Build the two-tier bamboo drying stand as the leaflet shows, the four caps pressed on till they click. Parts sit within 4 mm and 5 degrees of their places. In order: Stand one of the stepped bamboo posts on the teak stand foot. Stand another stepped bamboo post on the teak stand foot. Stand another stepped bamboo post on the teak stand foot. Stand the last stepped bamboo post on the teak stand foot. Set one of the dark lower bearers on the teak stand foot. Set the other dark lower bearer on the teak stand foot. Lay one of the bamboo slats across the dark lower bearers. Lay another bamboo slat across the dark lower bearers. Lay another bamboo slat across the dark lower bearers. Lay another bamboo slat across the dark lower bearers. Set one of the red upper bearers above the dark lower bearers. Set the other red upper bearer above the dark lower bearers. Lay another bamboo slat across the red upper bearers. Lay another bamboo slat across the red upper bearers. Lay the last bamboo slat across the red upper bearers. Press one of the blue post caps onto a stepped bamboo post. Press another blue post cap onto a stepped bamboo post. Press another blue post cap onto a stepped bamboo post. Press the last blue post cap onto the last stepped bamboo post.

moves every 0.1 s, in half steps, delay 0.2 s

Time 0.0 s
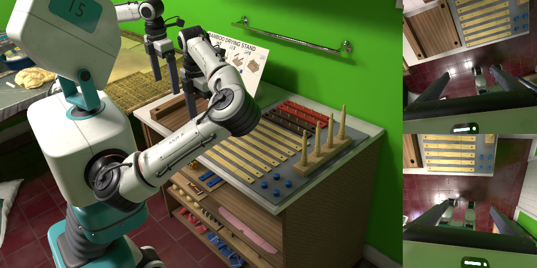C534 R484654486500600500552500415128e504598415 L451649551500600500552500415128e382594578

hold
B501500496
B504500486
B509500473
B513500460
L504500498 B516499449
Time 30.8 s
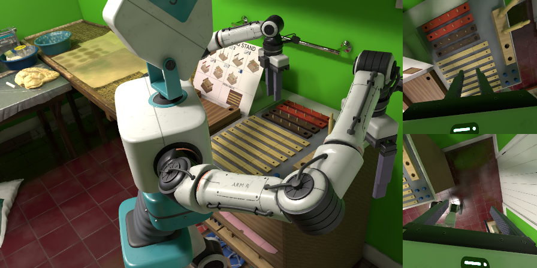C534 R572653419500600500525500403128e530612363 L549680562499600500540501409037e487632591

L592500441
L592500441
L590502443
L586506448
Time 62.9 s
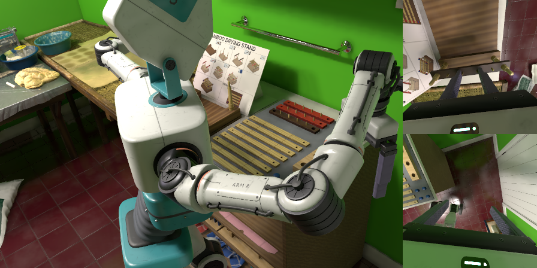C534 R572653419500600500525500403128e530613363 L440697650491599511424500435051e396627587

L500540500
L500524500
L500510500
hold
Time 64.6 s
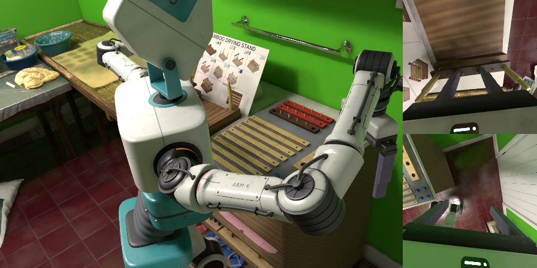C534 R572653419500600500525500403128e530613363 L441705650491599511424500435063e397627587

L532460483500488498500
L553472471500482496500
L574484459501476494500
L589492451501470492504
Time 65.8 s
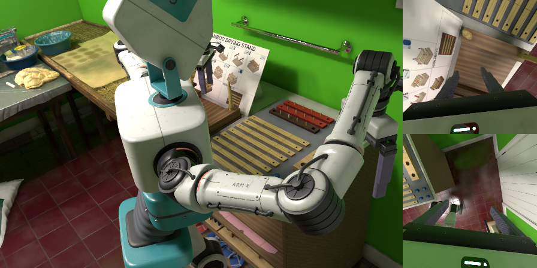C534 R572653419500600500525500403128e530612363 L486695625498600510468509406067e417633599

L600514460499466492500
L602520466499466492500
L600526468499466492500
L600528466499466492500e584520504
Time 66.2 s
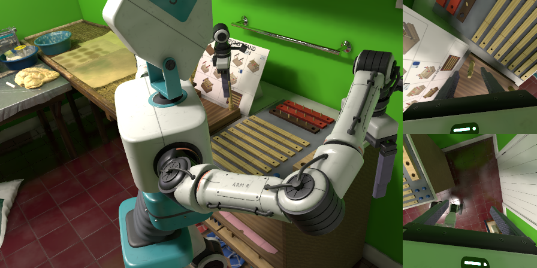C534 R572653419500600500525500403128e530612363 L508698615501600509494509401067e435639604

L598530464499466492500
L598530466499466492500
L596534463499466492500
L598534464499466490500
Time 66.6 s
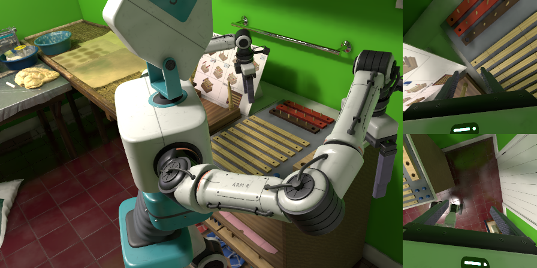C534 R572653419500600500525500403128e530613363 L530704607504600509520508402067e455644603

L598534464499466490500
L596532465497468492500
L588530469497470492500
L579526472499474492500
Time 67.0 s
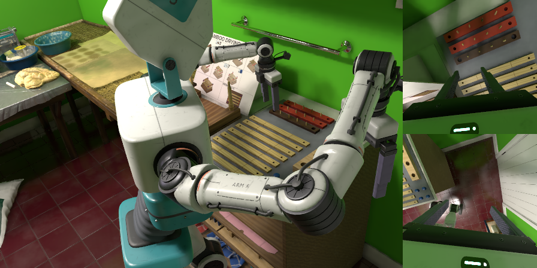C534 R572653419500600500525500403128e530612363 L552712599508599508546504411067e474650597

L556518479499482494500
L533510489500488496500
L516504498500494496500
hold
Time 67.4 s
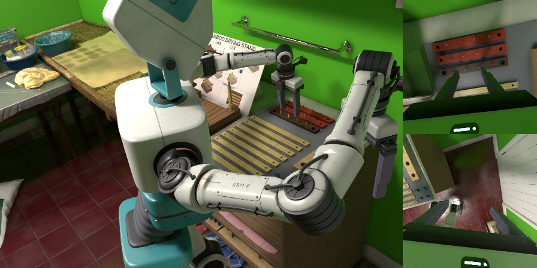C534 R572653419500600500525500403128e530612363 L566717594510599508560501420067e485653591

L500500500
hold
hold
hold
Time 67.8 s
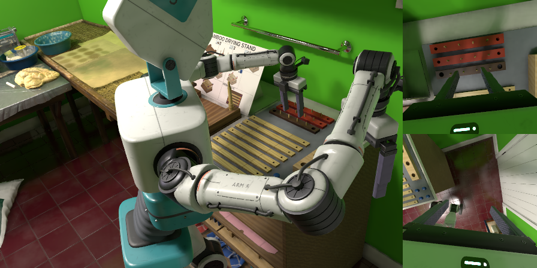C534 R572653419500600500525500403128e530613363 L568717593511599508562500421067e485653591

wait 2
L498512500
L498524500
L500530500
L500530500
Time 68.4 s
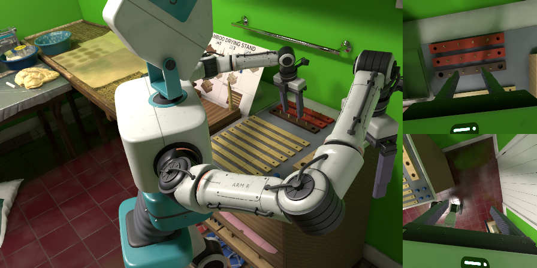C534 R572653419500600500525500403128e530613363 L567720593511599508562500421067e485654590

L500518500
hold
hold
L500500500500500500460
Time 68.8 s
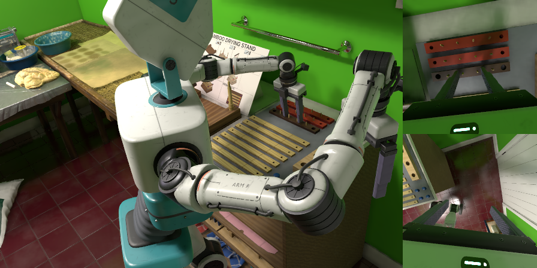C534 R572653419500600500524500403128e530613363 L567724593511599508562500421067e485655590

L500500500500500502460
L500500500500500500460
hold
L500500500500500500500
hold
L500500500500500500460
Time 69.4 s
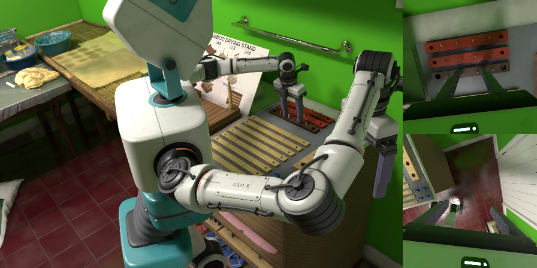C534 R572653419500600500525500403128e530613363 L567724593511599508562500421067e485656590

L498500500500500500490
L500500500500500500490
L500500500500500500490
hold
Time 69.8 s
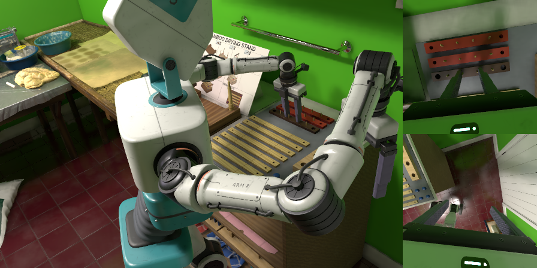C534 R572653419500600500525500403128e530613363 L567724593511599508562500421051e485656590

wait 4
L500488500
L500472500
L500452500e499474506
L494438499500504500500
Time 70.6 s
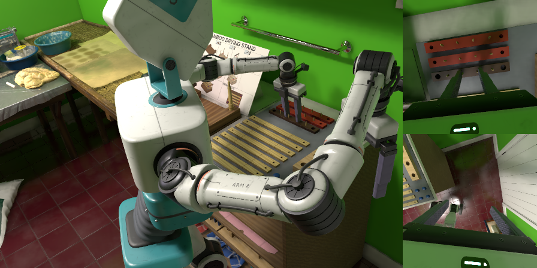C534 R572653419500600500525500403128e530613363 L567722593511599508562500421051e485655590

L482436496500510502500
L468442495500516502500
L453448491500526504500
L439454490500534504500
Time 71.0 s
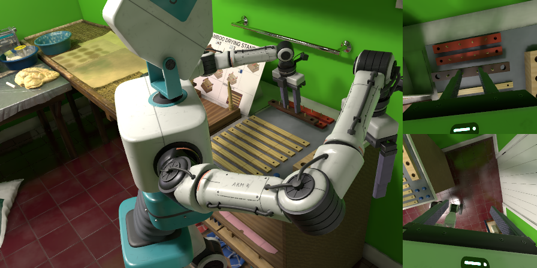C534 R572653419500600500525500403128e530612362 L565709593511599508557500418051e482649593

L435458488498536504500
L433462487498536504500
L433462489498538504500
L430464493498538504500
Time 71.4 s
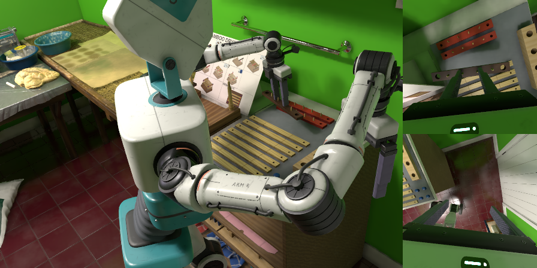C534 R572653419500600500525500403128e530612362 L552699591511599505535501406051e470646599

L430466499498538502500
L429470503500538502500
L429470507500536502500
L429470509498536502500
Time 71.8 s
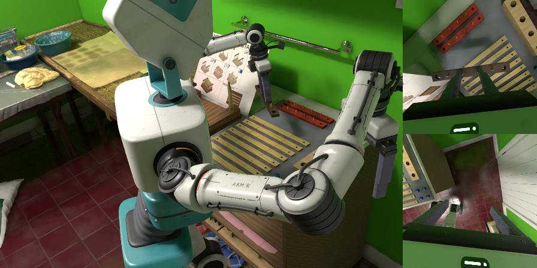C534 R572653419500600500525500403128e530612362 L536691590511599501507501400051e456643603

L429470511498538502500
L428470513498538502500
L428470513498536500500
L428472513500536500500
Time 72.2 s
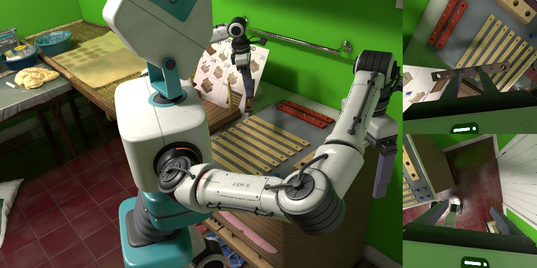C534 R572653419500600500525500403128e530612362 L520685592510599498478500402051e440639604

L428472513500536500500
L429472511498538500500
L428474513498538500500
L428480513498536498500e438496482
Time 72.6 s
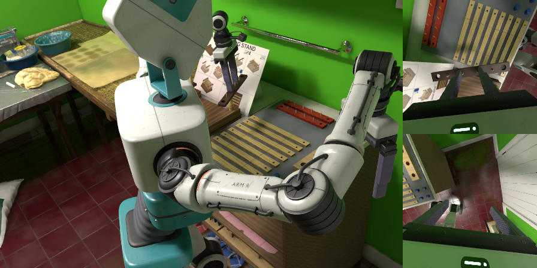C534 R572653419500600500525500403128e530612362 L505678595510599494452500412051e425635602

L435490512498534498500e440500478
L442500512498530500500e450494479
L457508510500522500500
L475512506500512500500
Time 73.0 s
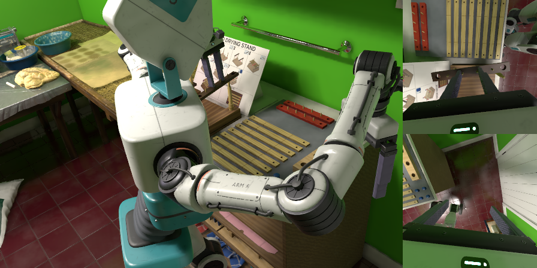C534 R572653419500600500525500403128e530612362 L490675597510599490430500429051e411633597

L490508501
L498502500
hold
hold
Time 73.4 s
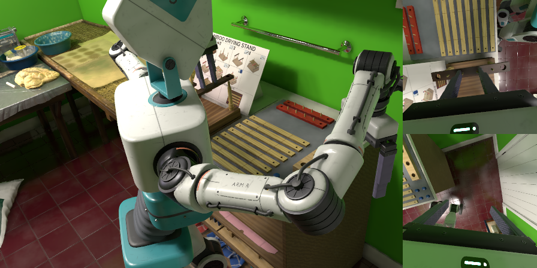C534 R572653419500600500525500403128e530612362 L485677598509599489424500435051e408633595

hold
L500500500500502500500
hold
L500498500500500500500
hold
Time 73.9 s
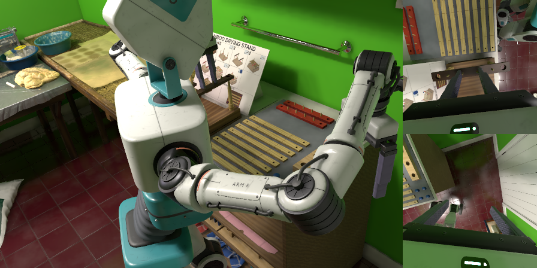C534 R572653419500600500525500403128e530612362 L485677598509599489424500435051e408633595

hold
L500510502
L498520502
L498526502502500500500
L500530500
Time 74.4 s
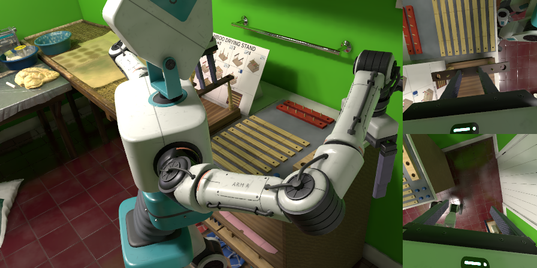C534 R572653419500600500525500403128e530612362 L485679599509599489424500435051e407633595

L500534498
L500534500
L498528502
L498520500
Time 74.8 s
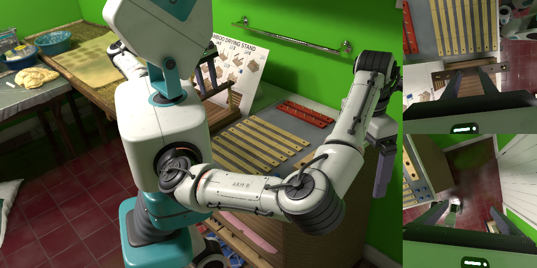C534 R572653419500600500525500403128e530612362 L485686599509599490424500435051e406632594

L500512498
hold
hold
hold
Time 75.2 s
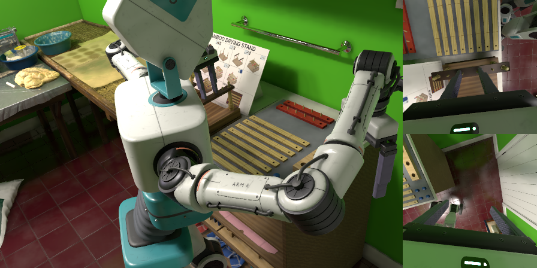C534 R572653419500600500525500403128e530612362 L484689599509599490424500435051e405632593

L500508500
L500520500
L500538502
L500552502
L500558500
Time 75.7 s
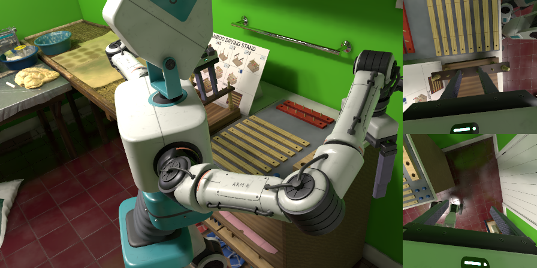C534 R572653419500600500525500403128e530612362 L484692599509599490424500435051e405631593

L500554500
L500540500e500504500
L500524500e498506500
L498510500
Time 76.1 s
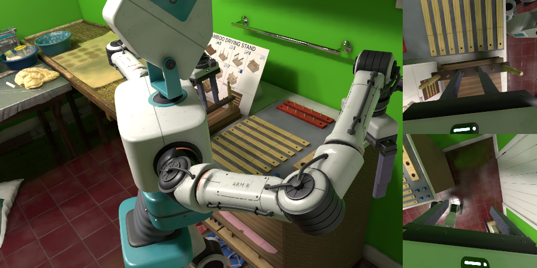C534 R572653419500600500524500403128e530613363 L484704599509599490424500435051e405631593

L500502500
hold
hold
L500502500500500500512
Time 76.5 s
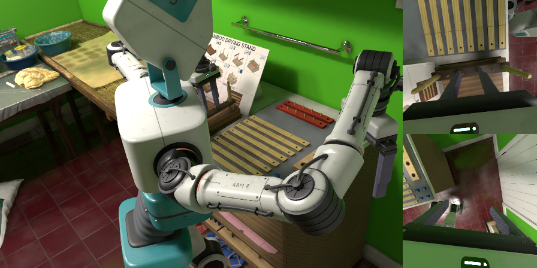C534 R572653419500600500525500403128e530613363 L484706599509599490424500435051e405632593

hold
hold
hold
hold
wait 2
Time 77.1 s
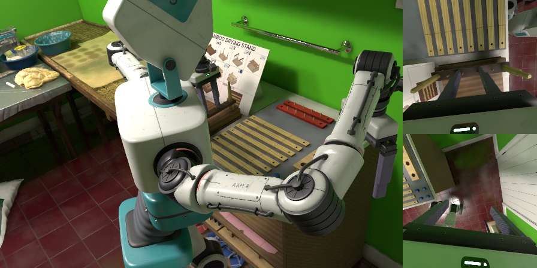C534 R572653419500600500525500403128e530613363 L484707599509599490424500435063e405632593

hold
L500486500
L500472500
L505462494
L512460485
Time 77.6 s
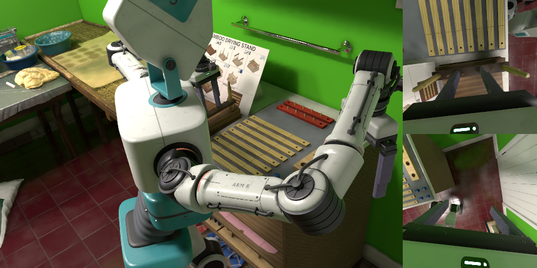C534 R572653419500600500524500403128e530613363 L484704599509599490424500435063e405631593

L523478466502502502500
L538500445504502504500
L549522431506502505500
L556536423506502505471
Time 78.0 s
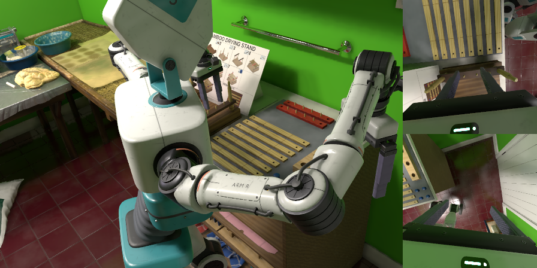C534 R572653419500600500525500403128e530613363 L490699591507599492423500436063e410632596

L556542419504502504500
L556544417504502504500
L558546417506502505500
L558546419506502503500e613536511
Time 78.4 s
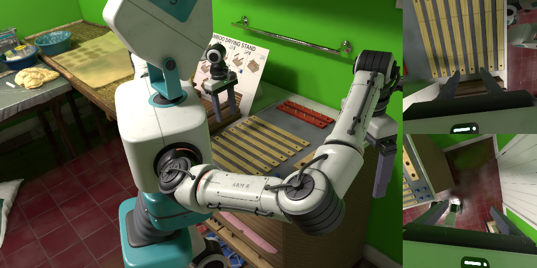C534 R572653419500600500525500403128e530613363 L502708574503600495423500437051e429638603

L554542425504502502500e606532501
L547536434504502502500e597532492
L533528451e567524491
L519518472
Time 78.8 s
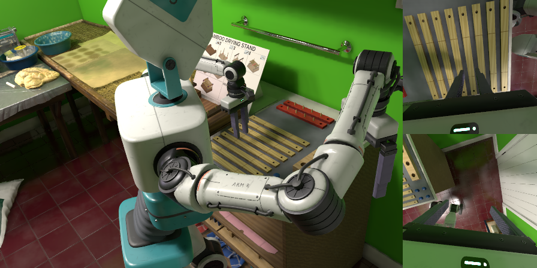C534 R572653419500600500525500403128e530612362 L514717557500600499422500438034e454646603

L509506487500500500500
hold
hold
hold
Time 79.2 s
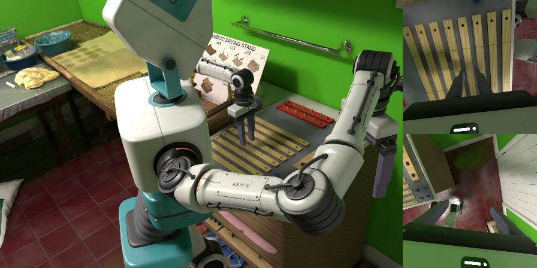C534 R572653419500600500525500403128e530612362 L516719553499600500422500438034e459648602

hold
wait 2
L500516500500500498496
L502534500
L500540500500502500500
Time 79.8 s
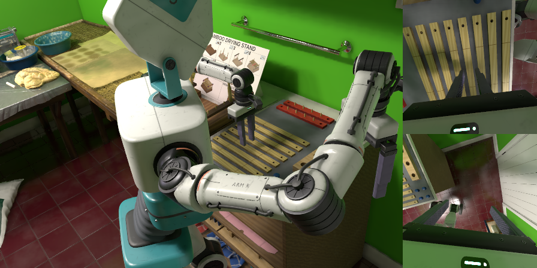C534 R572653419500600500524500403128e530612362 L516720553500600500421500438034e459648602

L500534500
L500520500
hold
hold
